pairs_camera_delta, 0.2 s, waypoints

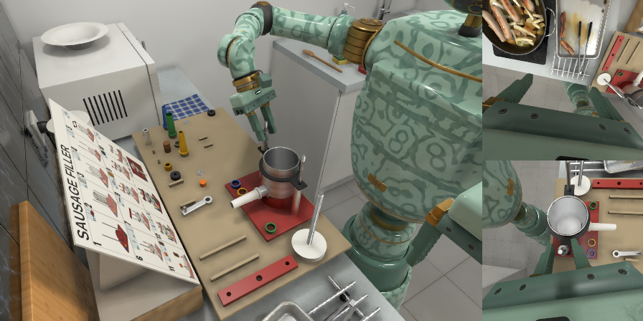R 64 -73 808, 36 88 32, -70 48 -53, 33. L 228 142 314, 1 74 67, -48 -58 65, 110. Base. Camera 730, -1 -74 -67

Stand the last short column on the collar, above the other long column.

R: position x=-7 y=-14 z=-5 rotation rx=+0.3 ry=+0.2 rz=+0.2 | L: position x=+0 y=+0 z=+0 | base forward=+0 left=+0 turn_left=+0.0
